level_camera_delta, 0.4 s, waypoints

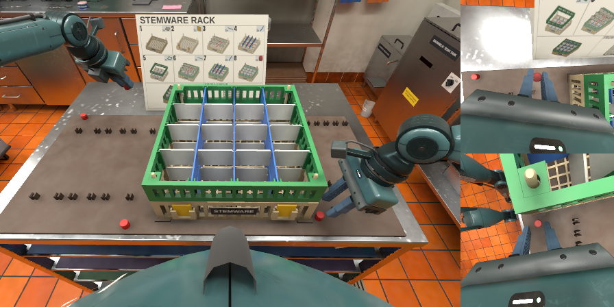R 215 432 243, -34 94 0, 1 0 100, 28. L -305 353 594, 13 86 48, 96 0 -26, 16. Base. Head 0 48. Camera 504, 0 74 67, 100 0 0

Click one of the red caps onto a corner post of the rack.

R500500500 L585452486500500500484 B500500500 E500500
